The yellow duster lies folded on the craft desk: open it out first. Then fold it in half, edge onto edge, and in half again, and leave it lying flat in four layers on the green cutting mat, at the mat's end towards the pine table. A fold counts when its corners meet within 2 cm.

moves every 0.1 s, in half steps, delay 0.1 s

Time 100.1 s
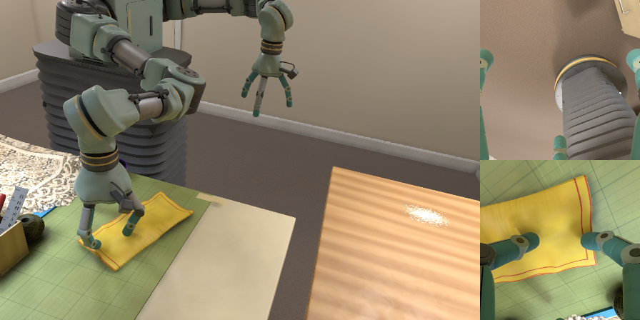C530 R451624381500600500402500480102t500467646i529517647m405555630e474574447 L527599506500600500471500404142t500582647i571459647m429459647e517538576

R496522502
hold
hold
hold
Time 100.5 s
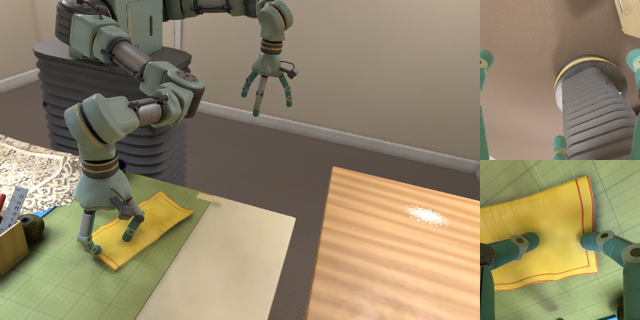C530 R450626381500600499402500480102t500466646i529517646m405555630e473575447 L527598506500600500471500404142t500582647i571459647m429459647e517538576

R499508503503500501500
R499510503
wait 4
Rt500514503i491495503
Rt500517501i488493500
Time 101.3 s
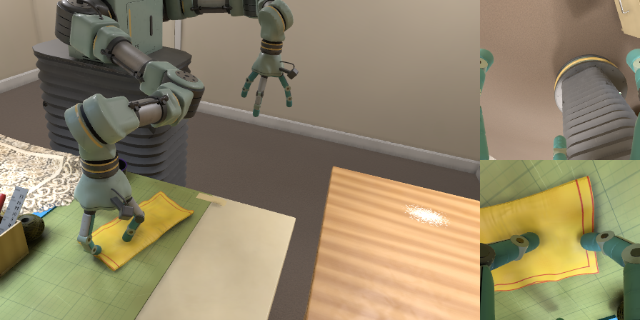C530 R450626381500600499402500480102t500467646i529517646m405555630e473575447 L527598506500600500471500404142t500582647i571459647m429459647e517538575

R497512503t500519499i487491499
Rt500524494i485490496
Rt500522493i486491495
Ri486491495
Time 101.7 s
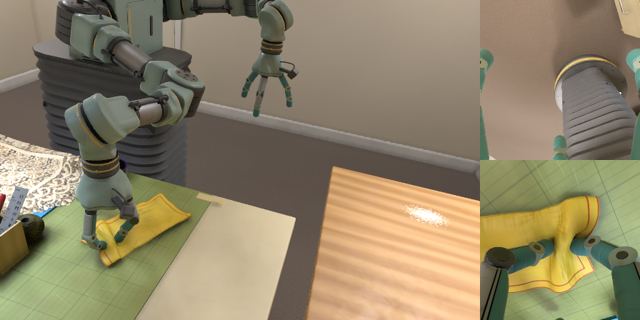C530 R451626381501600499402501480075t500490645i515509645m405555630e473575447 L527599506500600500471500404142t500582647i571459647m429459647e517538575

Ri486492495
hold
Ri486492494
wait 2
R500494506499500503500
R502488510498500505500
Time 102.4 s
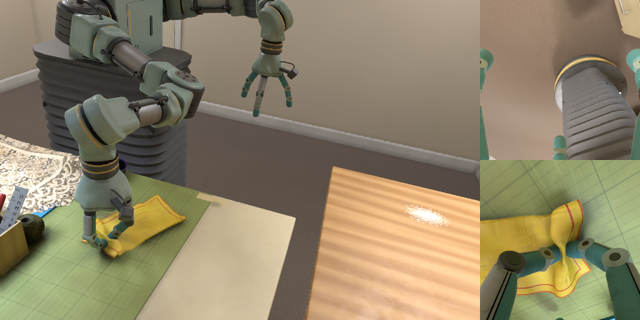C530 R451626381500600499402500480070t500495645i512507645m405555630e473575447 L527598506500600500471500404142t500582647i571459647m429459647e517538575

R504480514496500506500
R504476514496502506500
R501476513
hold
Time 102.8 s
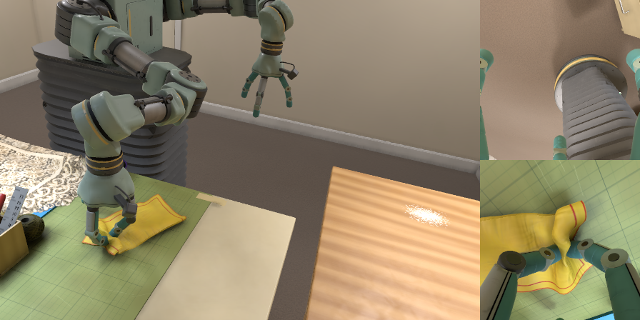C530 R451624382497600497402497480069t500495645i511507646m405555630e475575449 L527599506500600500471500404142t500582647i571459647m429459647e517538575

hold
R498496501
hold
hold
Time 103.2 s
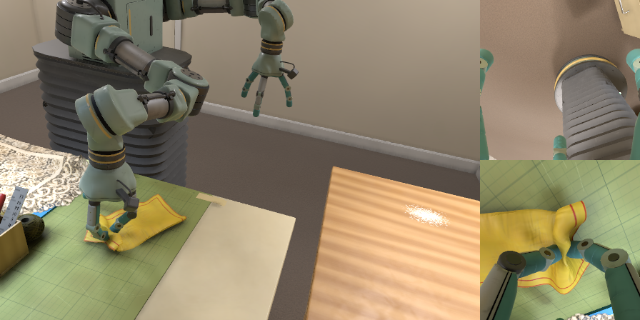C530 R451623383496600497402496480069t500495645i511507646m405555630e475575450 L527598506500600500471500404142t500582647i571459647m429459647e517538576

hold
R502494504494500502500
R503488507490500507500
R507482510479500513500
R508476514472502521500
